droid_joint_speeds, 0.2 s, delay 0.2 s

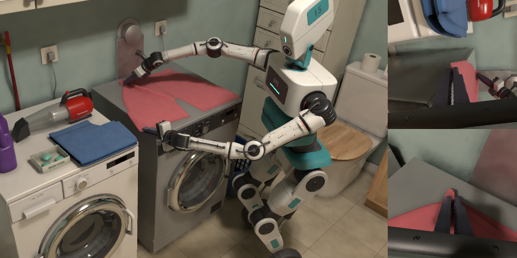R joints 93 39 -122 37 -100 40 -127, 732 -579 870, 55 -43 -71, -62 -79 0, 7. L joints 53 -1 -41 43 91 -36 24, 697 -122 851, 47 -83 -31, 15 -27 95, 5. Torso joints 303. Base. Camera 965 1445 1937, -25 -79 -56, -96 25 8

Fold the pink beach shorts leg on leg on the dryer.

[0.00, -0.02, 0.00, -0.01, 0.00, 0.03, 0.02, 0.94, 0.00, 0.00, 0.00, -0.01, 0.00, 0.00, 0.00, 0.94, 0.000, 0.000, 0.000, 0.00]
